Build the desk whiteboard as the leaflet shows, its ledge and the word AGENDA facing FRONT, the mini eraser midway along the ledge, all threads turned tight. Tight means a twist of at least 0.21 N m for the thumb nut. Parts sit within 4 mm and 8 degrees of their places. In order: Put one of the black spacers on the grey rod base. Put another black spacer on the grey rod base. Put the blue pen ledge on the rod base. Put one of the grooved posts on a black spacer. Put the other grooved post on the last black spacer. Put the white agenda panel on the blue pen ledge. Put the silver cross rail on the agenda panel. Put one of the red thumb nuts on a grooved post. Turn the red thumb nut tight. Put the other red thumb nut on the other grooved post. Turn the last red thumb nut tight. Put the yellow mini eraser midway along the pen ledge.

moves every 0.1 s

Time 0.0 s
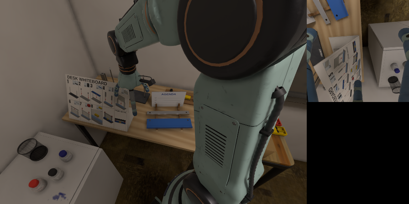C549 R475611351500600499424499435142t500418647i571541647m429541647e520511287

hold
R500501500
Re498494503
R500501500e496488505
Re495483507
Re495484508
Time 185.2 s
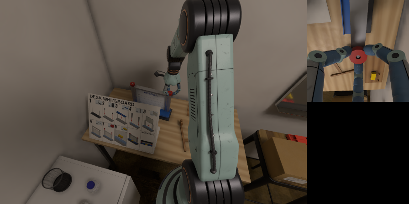C549 R523646395499600499582501557025t500480646i519508646m484511646e526529328

R499500501500559500500t500515493i477493489m517487490
R500500501500558500500t500516493i476493488m518485489
R500500501500480500500m516484490
Ri474495488
hold
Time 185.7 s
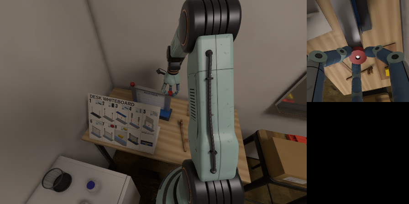C549 R523646395499600499590501543024t500480646i516512646m480507647e526529328

Ri480489489m522490488
hold
Rt500513494i485489491m521494490
Rt500514493i482488489m523492488
Rt500515492m524492487
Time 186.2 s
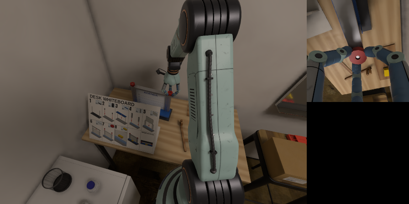C549 R523646395499600499590501544024t500480646i516511646m481508646e526529328

Ri481488488
Rt500518490i477486485m527489484
Rt500521489i474484483m529488482
R500500500500501500500i474484482m530488482
R500500500500506500500i474483482
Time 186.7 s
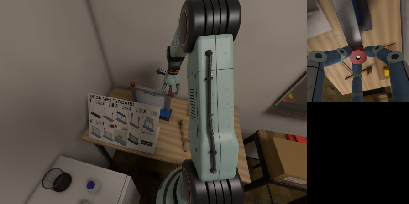C549 R523646395499600499591501542024t500481645i517511646m482508646e526529328

R500500500500511500500
R500500500500515500500
R500500500500518500500t500515493i479489488m521491488
R500500501500519500500m520489488
R500500501500520500500t500518491i473489484m521486486
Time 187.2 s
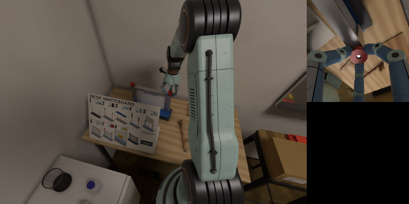C549 R523646395499600499599501513024t500480645i521507646m486512646e526529328

R500500502500520500500t500520490i469489482m522483485
R500500502500519500500t500521489i466490480m521481484
R501500503500515500500i466492481
R500500500500495500500i465493480m519478484
R500500498i468496482m520476483
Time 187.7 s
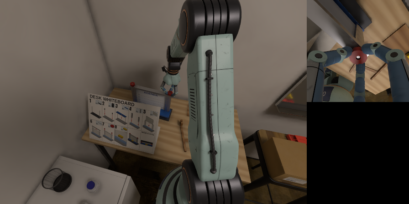C549 R523646395499600499600501499023t500481645i519505645m485514646e526529327

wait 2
Ri468496482m522476482
hold
Rt501521489i467497482m521475482
R500500498500502500500
R500500498499507500500
R500500498499512500500t501521489i467498482m521473482
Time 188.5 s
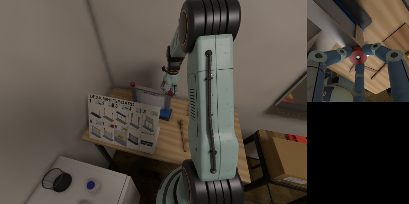C549 R523646395499600499600501496023t500481645i519506645m485513646e526529328

R500500498500516500500
R500500497500517500500t501521489i466500482m519471482
R500500499500496500500
Rt501521489i465501482m519470481
R500500499
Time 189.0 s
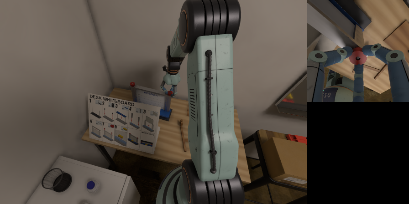C549 R523646395499600499599501489023t500481645i518507645m483512646e526529328

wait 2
R500500500500500500500
Rt501520489i467501482
hold
R500500499
R500500500500500500500
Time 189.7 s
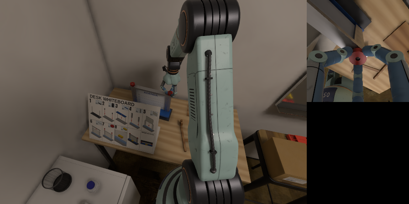C549 R523646396499600499600500490023t500481645i517507645m482511646e526529328

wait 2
Rt501520489i467502482
Rt501517491i472497485m520476484
R500500499500502500500t500507497i489497496m510491495
R500500498500503500500t500499500i501500500m500501500
R500500498t500497500i502502500m498501500
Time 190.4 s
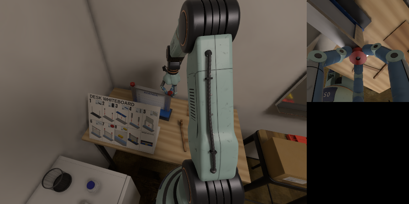C549 R523646395500600498599500490027t500479646i520507646m481512647e526529328

Rt500496500i502504500m495501500
Rt500485501i511511500m486506500
Rt500473501i524518500m478512500
Rt500473501i527518500m477513500
Rt500482500i518511500
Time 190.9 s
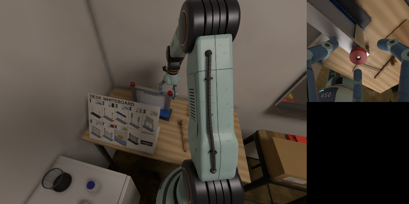C549 R523646395499600498599500489082t500451647i543525647m458524647e526529328

Ri507504500
hold
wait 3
R500499500
R501491500
R502480500
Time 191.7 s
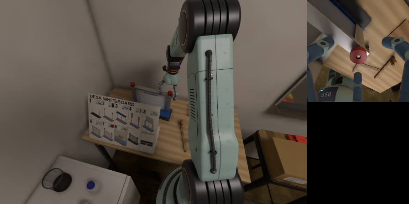C549 R523645395499600498599500489092t500446647i547527647m453527647e526528327

R509477499
R519480498
R532493497500499500500
R544506496500496500500
R549518495500487500500
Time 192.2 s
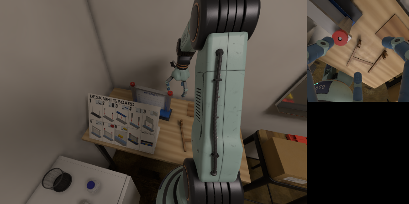C549 R533637394499600499600501490092t500446647i547527647m453527647e532525324

R549524495500478499500
R548528496500469498500
R547531496501464498500
R546533496502461498500
R545534496502460498500
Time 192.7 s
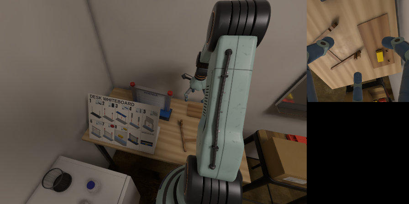C549 R562654392501600501588499547092t500446647i547527647m453527647e544531330

R545534496502460498500
R544535497502461498500
R543536497502466498500
R543536496501473499500
R541536497501483499500
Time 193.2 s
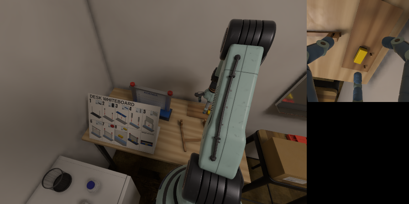C549 R583671390502600505546495589092t500446647i547527647m453527647e559543338

R538534497501493499500
R531528498
R522519499
R512510499
hold
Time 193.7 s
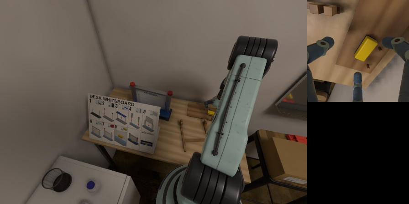C549 R600686389501600505536494593092t500446647i547527647m453527647e570554341

R500500500
hold
Rt500504500i497498500m503499500
R500505501500499500500t500505500i494497500m506497500
R499512502t500502500i498499500m502499500
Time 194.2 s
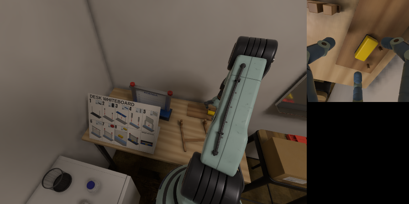C549 R600686389502600506536494593088t500448647i545526647m455526647e570555342

R499517502t500507499i492495499m508495499
R500518501t500499500i501500500m499500500
R500516500t500499500m499501500
R500513500i503502500m497502500
R500508500
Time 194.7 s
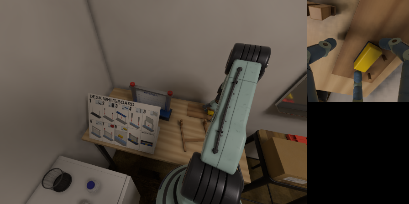C549 R600694390502600505536494593082t500450646i543525647m458524647e571561345

hold
R500500500
hold
Ri496497500m506497500
Ri491494500m510494500
Ri491495500
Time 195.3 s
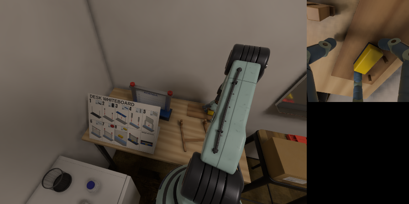C549 R600696390502600506536494593077t500450646i540523646m461522647e572562345

Ri491495500m509495500
Ri491496500m509495500
Rm510496500
Ri490498500m511497499
Ri489498500
hold
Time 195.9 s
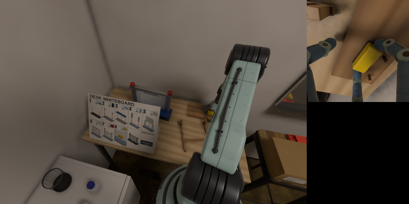C549 R600696390502600506536494593071t500450646i536519648m465518648e572561345

Ri489498499
hold
hold
R500490500
R499477500
R495464502
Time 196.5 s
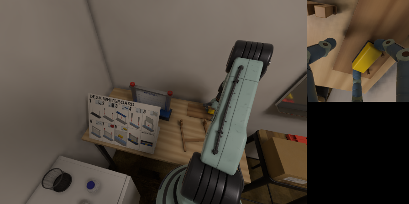C549 R600689390502600506536494593071t500450646i536519649m465518648e571558343

R489456504
R483452504
R479450503
R475450502
R472452500
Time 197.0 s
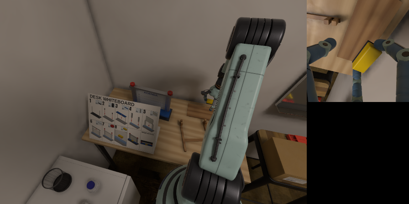C549 R589663391502600506535494593071t500450646i536519649m465518648e560540335

R469454499
R467456499
R465458498
R463459498
R461461497
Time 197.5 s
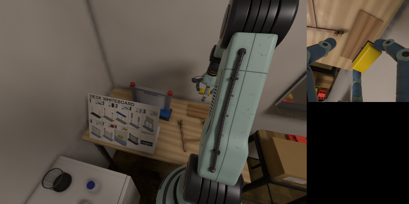C549 R572641390502600506535494593071t500450646i536519649m465518648e546525322

R459463497
R457466496500500500500
R456469496
R453471496
R452474496500499501500
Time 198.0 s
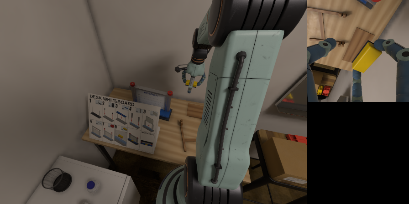C549 R546622388502600506535493593071t500450646i536519649m465518648e535517310

R450479496
R448483496501500500500
R446491496
R445498496
R447509498500499501500
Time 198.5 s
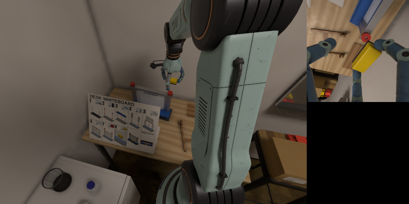C549 R517616386503600507535492593071t500450646i536519649m465518648e526515304

R449519500
R455530502
R461538503
R469545504501500501500
R475549504
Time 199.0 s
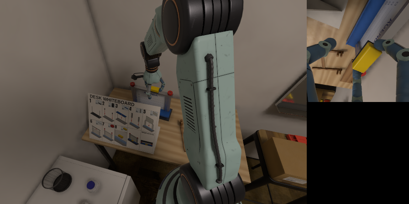C549 R497633387503600507534492594071t500450646i536519649m465518648e517521314

R482551505
R486553506501499500500
R490554507
R493554507
R496552507
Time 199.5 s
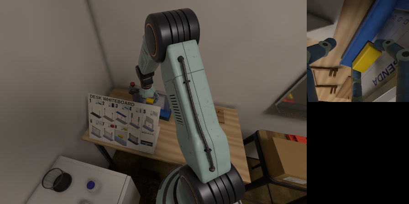C549 R490665390503600508534491594071t500450646i536519649m465518648e508535330

R498549506
R499537505
R500526503
R500513502
hold
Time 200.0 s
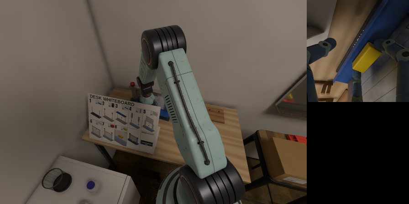C549 R489680392503600508534491594071t500450646i536519649m465518648e505546339

hold
hold
R500505501500500499500
R500509503499500498500
R499509502499500498500
R499507501
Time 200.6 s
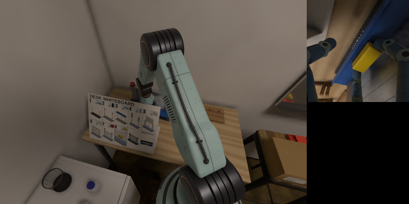C549 R489682393505600507534491594071t500450646i536519649m465518648e504549340

R500507500
R501507500
hold
R500501500
hold
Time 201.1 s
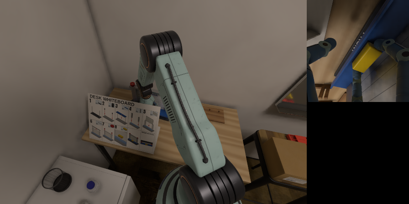C549 R489685393505600508534491594071t500450646i536519649m465518648e503551342

hold
Ri495499499m505499499
Ri500499500m501500500
Rt500498500i502501500m498501500
Rt500495500i503502500m496503500
Rt500489500i513509499m487509499
Rt500492500i513509498m486510499
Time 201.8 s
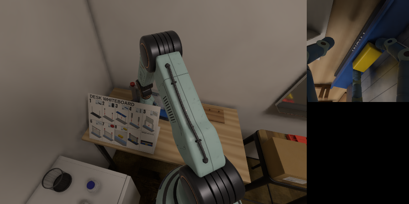C549 R489685393505600508534491594082t500445647i541522649m459521648e503551342

Rt500499500i509506498m491507499
Rt500503500i502502499m497503499
hold
Rm501500500
R500494500
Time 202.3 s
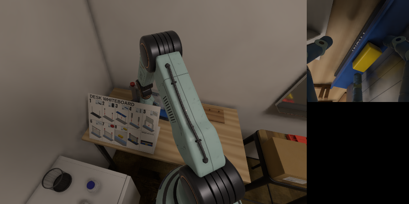C549 R489685393505600507533491594097t500444647i549528647m451528647e503551342

R500485500
R497477499
R492474496
R484469495499499500500
R477462495
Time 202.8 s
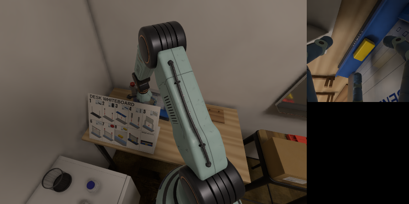C549 R484671391505600507533492594096t500444647i549528647m451528647e503543336

R472457498498500501500
R469457504497501502500
R473458508496500502500
R482459509496500502500
R492457505497500502500
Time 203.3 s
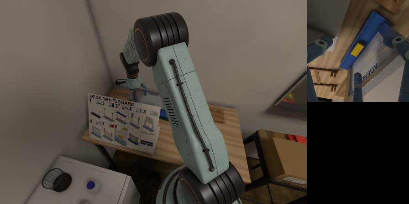C549 R472650393502600502533497594096t500444647i549528647m452528647e502536329

R501454499498500502500
R505459494498500502500
R504470493
R503483496499500500500
R501493499
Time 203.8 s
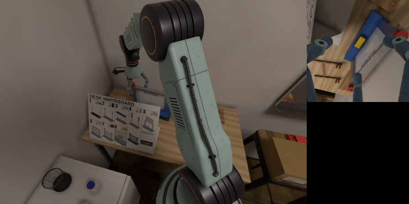C549 R473631392500600500533500594096t500444647i549528647m452528647e506529322

hold
hold
hold
hold
hold
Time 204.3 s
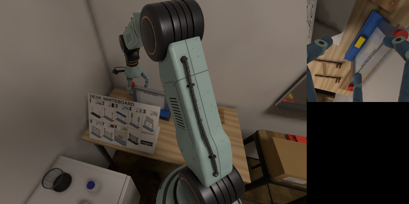C549 R473631391500600499533501594096t500444647i549528647m452528647e507529322

hold
hold
hold
hold
hold
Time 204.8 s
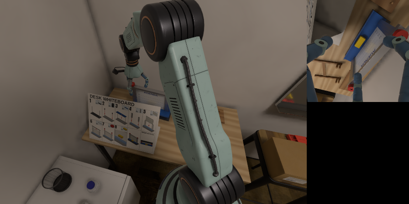C549 R473631391500600499533501594096t500444647i549528647m452528647e507529322

done
